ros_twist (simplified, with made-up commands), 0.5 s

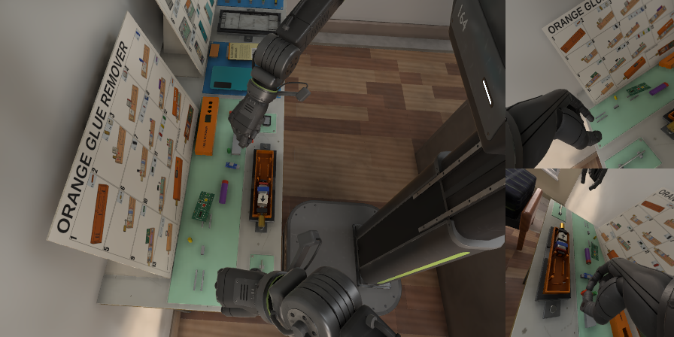R 386 -97 46, 0 0 -100, 58 81 0, 0, tips 15 33 90, 17 45 92, 5 38 54, -9 35 48, -18 34 44. L 383 220 128, 1 -21 -98, -100 0 -1, 9, tips 12 -24 105, 13 -55 105, 6 -36 62, -8 -34 55, -18 -32 50. Base. Camera 369 298 687, 1 -45 -89, -100 -6 2

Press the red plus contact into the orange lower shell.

right_twist: {linear: {x: -0.049, y: 0.042, z: -0.001}, angular: {x: -0.01, y: 0.01, z: 0.66}}
right_gripper: {position: 0.000}
right_thumb: {thumb_x: 0.000, thumb_y: 0.000, thumb_z: 0.000}
right_index: {index_x: 0.000, index_y: 0.000, index_z: 0.000}
right_middle: {middle_x: 0.000, middle_y: 0.000, middle_z: 0.000}
right_ring: {ring_x: 0.000, ring_y: 0.000, ring_z: 0.000}
right_little: {little_x: 0.000, little_y: 0.000, little_z: 0.000}
left_twist: {linear: {x: 0.000, y: 0.000, z: 0.000}, angular: {x: 0.00, y: 0.00, z: 0.00}}
left_gripper: {position: 0.010}
left_thumb: {thumb_x: 0.000, thumb_y: 0.000, thumb_z: 0.000}
left_index: {index_x: 0.000, index_y: 0.000, index_z: 0.000}
left_middle: {middle_x: 0.000, middle_y: 0.000, middle_z: 0.000}
left_ring: {ring_x: 0.000, ring_y: 0.000, ring_z: 0.000}
left_little: {little_x: 0.000, little_y: 0.000, little_z: 0.000}
cmd_vel: {linear: {x: 0.000, y: 0.000}, angular: {z: 0.000}}
